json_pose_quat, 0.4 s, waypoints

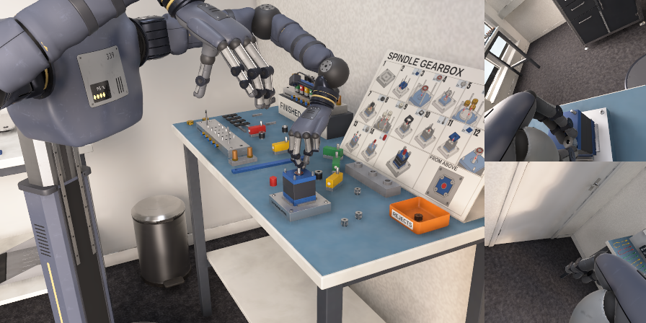R 560 -182 383, 0 0 -100, 100 0 0, 96, tips 15 -12 123, 21 106 124, 4 106 125, -13 107 122, -28 104 102. L 496 229 107, 0 0 -100, 22 98 0, 7, tips 14 -35 124, 24 -57 125, 6 -58 125, -10 -43 56, -22 -42 51. Base. Camera 939 -806 575, -47 80 -38, 87 49 -5
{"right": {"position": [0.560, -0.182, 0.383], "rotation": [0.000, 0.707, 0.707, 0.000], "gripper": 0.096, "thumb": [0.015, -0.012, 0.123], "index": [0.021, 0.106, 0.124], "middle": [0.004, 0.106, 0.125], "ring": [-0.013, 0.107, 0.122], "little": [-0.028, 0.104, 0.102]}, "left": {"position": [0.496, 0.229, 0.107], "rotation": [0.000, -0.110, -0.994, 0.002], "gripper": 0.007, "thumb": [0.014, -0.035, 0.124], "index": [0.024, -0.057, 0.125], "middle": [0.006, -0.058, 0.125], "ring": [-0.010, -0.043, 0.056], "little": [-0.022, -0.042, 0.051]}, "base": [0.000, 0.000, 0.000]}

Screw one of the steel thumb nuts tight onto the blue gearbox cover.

{"right": {"position": [0.559, -0.183, 0.383]}, "left": {"position": [0.496, 0.227, 0.107], "rotation": [0.001, -0.527, -0.850, 0.000], "gripper": 0.000, "thumb": [0.014, -0.045, 0.121], "index": [0.023, -0.052, 0.124], "middle": [0.006, -0.054, 0.123]}}
